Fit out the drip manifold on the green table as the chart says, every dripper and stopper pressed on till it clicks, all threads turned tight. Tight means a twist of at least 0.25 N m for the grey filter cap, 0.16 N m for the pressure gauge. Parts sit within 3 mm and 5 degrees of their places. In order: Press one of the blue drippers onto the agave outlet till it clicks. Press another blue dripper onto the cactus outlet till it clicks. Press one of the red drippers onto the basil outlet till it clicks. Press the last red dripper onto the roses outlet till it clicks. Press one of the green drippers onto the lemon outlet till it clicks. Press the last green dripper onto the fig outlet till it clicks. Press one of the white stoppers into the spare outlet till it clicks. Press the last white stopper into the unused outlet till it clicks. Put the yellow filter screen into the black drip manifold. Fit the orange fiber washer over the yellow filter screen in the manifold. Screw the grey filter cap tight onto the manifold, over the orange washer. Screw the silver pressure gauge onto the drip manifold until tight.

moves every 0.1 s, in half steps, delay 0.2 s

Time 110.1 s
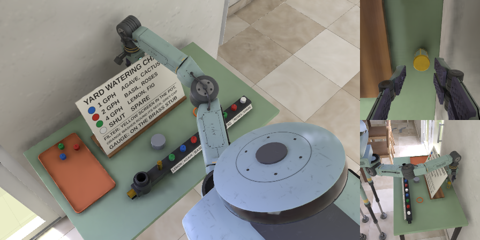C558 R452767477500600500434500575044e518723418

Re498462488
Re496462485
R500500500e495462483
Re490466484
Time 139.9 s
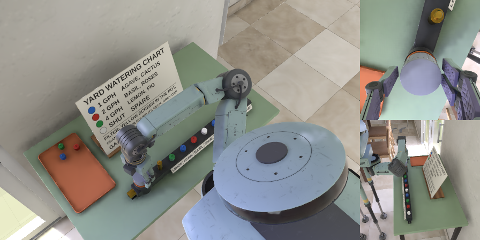C558 R463762360500600500583500445067e539703411

R500500500500476500500
R500500500500432500500e478546525
R498500500500404500500
R498500500500394500500e463568531
R500500498500394500500
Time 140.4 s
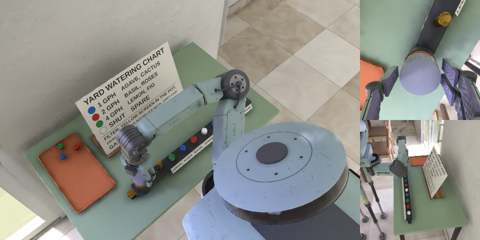C558 R464762360500600500594500466067e537708413

R500502500500394500500e482534511
R500500500502394500500e491510503
R500498500502394500500e494504501
R500500500500392500500e498502500
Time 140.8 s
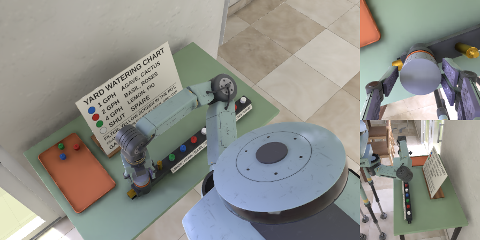C558 R463762360500600499590500545067e530720418

R500502500500394500500e504494499
R500500500500392500500e504494499
R500500500500394500500e500500500
R500500500500396500500e500500500
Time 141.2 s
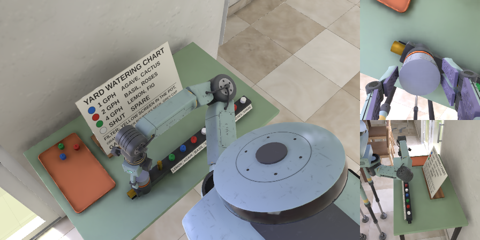C558 R463762360500600500530500596067e530720418

R500500500500392500500e502494498
R500500500500394500500e502496498
R500500500500394500500e498506502
R500500500500396500500e498506502
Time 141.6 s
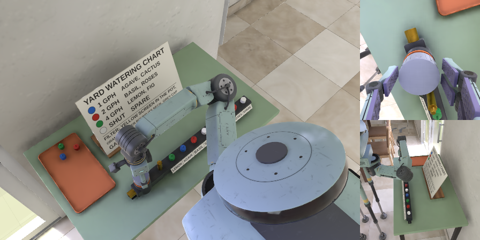C558 R463762360500600500451500587067e530720418

R500500500500392500500e500504502
R500498500500394500500e498504502
R500500500500394500500e500498500
R500500500500396500500e505490497
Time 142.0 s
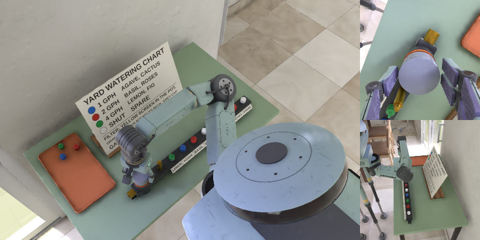C558 R463762360500600500403500524067e530721418

R500500500500394500500e502496498
R500500500500394500500e498502500
R500500500500394500500e500498500
R500500500500392500500e502494498
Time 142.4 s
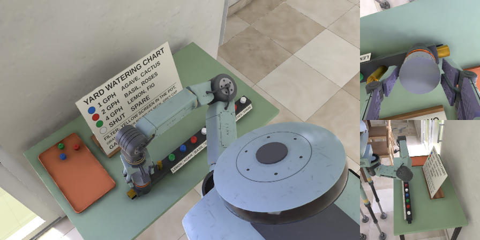C558 R463762360500600500416500446067e530720418

R500500500500394500500e496506501
R500500500500394500500e495510503
R500500500500392500500e487524508
R500500500500418500500
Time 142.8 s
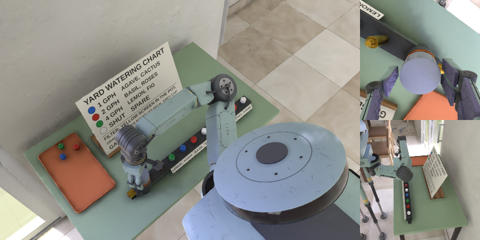C558 R463762360500600500480500402067e530721418

R500500500500462500500
hold
hold
hold
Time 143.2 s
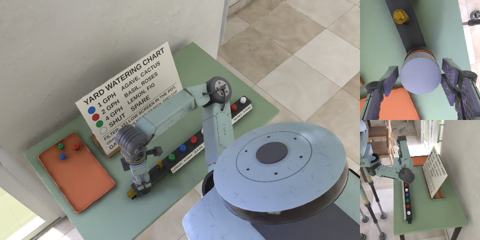C558 R463762360500600500538500407067e527726420

R500500500500500500460
R500500500500500500460
R500500500500500500460
R500500500500500500460
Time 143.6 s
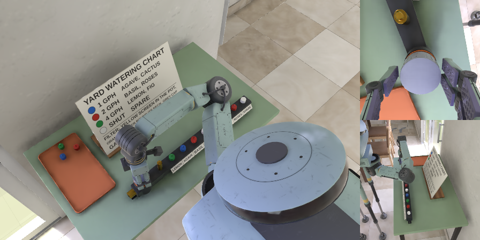C558 R463762360500600500538500407066e527726420

R500500500500500500490
R500500500500500500490
R500500500500500500490
hold
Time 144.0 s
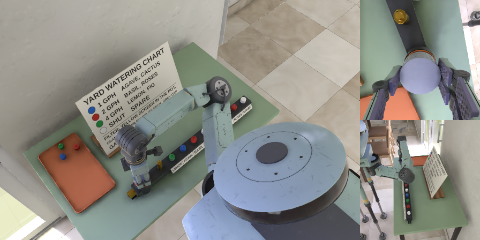C558 R463762360500600500538500407056e527726420

R500502500500524500500
R500502500500568500500
R500502500500596500500e535440481
R500502500500604500500
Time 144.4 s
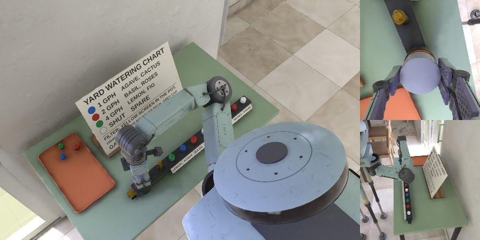C558 R463762360500600500531500405055e527725419

R500502500500604500500e526452480
R500502500500606500500e514474488
R498502500500604500500e503492496
R498502500500606500500e496504501
